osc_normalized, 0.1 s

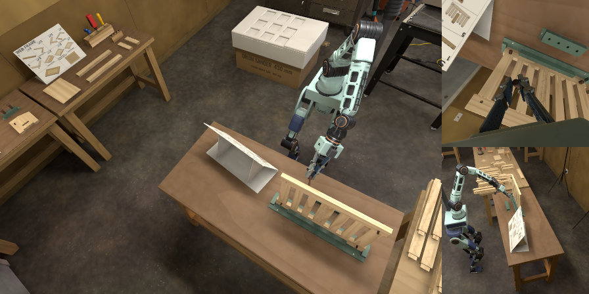R 612 152 255, 60 -10 -79, -43 79 -43, 17. Base. Camera 1233 221 1353, -40 -39 -83, -57 81 -11

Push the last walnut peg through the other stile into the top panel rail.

[0.017, -0.055, 0.056, 0.115, -0.047, -0.087, 1.00, 0.000, 0.000, 0.000]
